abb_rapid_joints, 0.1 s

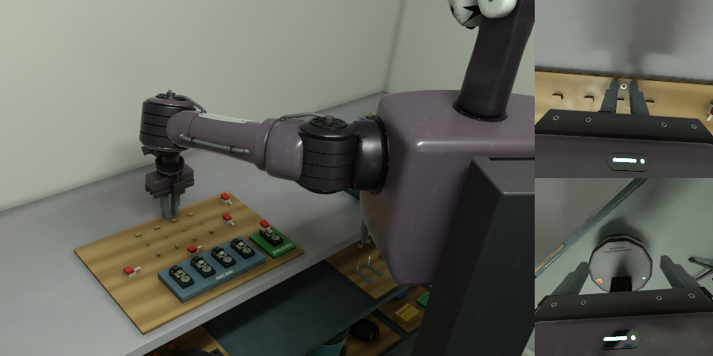R joints -4 2 -29 115 -1 -110 29, 370 -58 41, 0 0 -100, 0 -100 0, 110. L joints 80 57 -102 64 -69 4 -50, 516 464 21, 0 0 -100, 52 -85 0, 17. Torso joints 745. Base. Camera -682 472 888, 83 -17 -53, -15 -99 8
T_ROB_R: MoveAbsJ [-4.3,2.2,-28.8,115.1,-0.6,-110.2,29.5], vmax, fine, tool0;
T_ROB_R: g_MoveTo 110.0;
T_ROB_L: MoveAbsJ [79.7,57.2,-102.4,63.8,-68.6,3.9,-50.4], vmax, fine, tool0;
T_ROB_L: g_MoveTo 16.9;
Set_torso [745.1];
Set_base [0.0,0.0,0.0];

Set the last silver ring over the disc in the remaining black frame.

T_ROB_R: MoveAbsJ [-4.2,2.1,-28.8,115.0,-0.6,-110.2,29.5], vmax, fine, tool0;
T_ROB_L: MoveAbsJ [79.4,56.9,-102.4,63.2,-68.3,4.2,-50.7], vmax, fine, tool0;
T_ROB_L: g_MoveTo 7.9;
